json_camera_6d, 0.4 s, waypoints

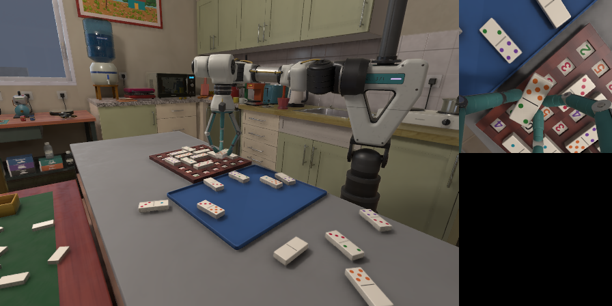R -27 -6 853, -2 95 30, -87 -16 46, 25, tips 0 -27 199, 11 11 197, -11 11 197. Base. Camera 330, 2 -95 -30
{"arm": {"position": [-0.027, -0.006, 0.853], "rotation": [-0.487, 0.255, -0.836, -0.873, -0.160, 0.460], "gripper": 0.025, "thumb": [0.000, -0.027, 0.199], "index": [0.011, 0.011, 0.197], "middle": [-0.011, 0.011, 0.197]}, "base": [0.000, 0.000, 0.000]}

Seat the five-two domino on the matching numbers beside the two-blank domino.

{"arm": {"position": [-0.034, -0.023, 0.907], "rotation": [-0.857, 0.138, -0.496, -0.515, -0.270, 0.814], "gripper": 0.010, "thumb": [0.000, -0.012, 0.195], "index": [0.005, 0.000, 0.194], "middle": [-0.003, -0.001, 0.193]}, "base": [0.000, 0.000, 0.000]}
